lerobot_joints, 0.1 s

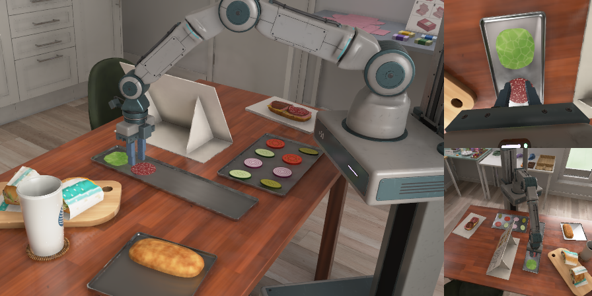R joints 20 67 -1 68 2 45 23, 657 -224 32, 0 1 -100, -70 -71 -1, 31. Torso joints 558. Base. Camera 700 1059 717, -20 -87 -45, -98 20 5
{"j1.pos": 20.2, "j2.pos": 67.5, "j3.pos": -1.0, "j4.pos": 68.1, "j5.pos": 2.1, "j6.pos": 44.5, "j7.pos": 22.7, "grip.pos": 28, "t1.pos": 557.9, "forward.pos": 0.0, "left.pos": 0.0, "turn_left.pos": 0.0}

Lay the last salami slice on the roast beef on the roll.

{"j1.pos": 20.2, "j2.pos": 68.1, "j3.pos": -1.0, "j4.pos": 68.0, "j5.pos": 2.1, "j6.pos": 44.0, "j7.pos": 22.7, "grip.pos": 28, "t1.pos": 557.8, "forward.pos": -0.1, "left.pos": -0.1, "turn_left.pos": 0.0}
